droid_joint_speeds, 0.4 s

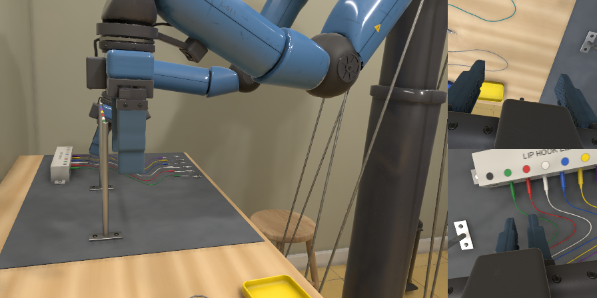R joints 7 17 79 3 -76 -7, 615 -273 69, 34 0 -94, 0 -100 0, 17. L joints 7 29 86 0 -115 -7, 589 275 199, 0 0 -100, 0 -100 0, 94. Torso joints 757. Base. Camera 634 747 319, -34 -91 -23, -94 33 6

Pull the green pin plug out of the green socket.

[-0.06, 0.31, -0.69, -0.02, 0.38, 0.07, 0.82, 0.00, -0.01, 0.02, 0.00, -0.01, 0.00, 0.00, 0.000, 0.000, 0.000, 0.000]
